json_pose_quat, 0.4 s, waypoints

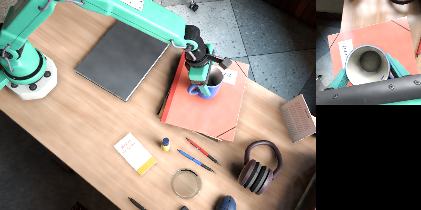R 526 302 832, 33 19 -93, 37 -93 -6, 79. Camera 696 -205 1724, -25 35 -90, 80 60 1
{"arm": {"position": [0.526, 0.302, 0.832], "rotation": [0.064, -0.965, -0.180, -0.181], "gripper": 0.079}}

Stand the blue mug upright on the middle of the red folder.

{"arm": {"position": [0.527, 0.305, 0.830], "rotation": [0.064, -0.963, -0.184, -0.185], "gripper": 0.069}}
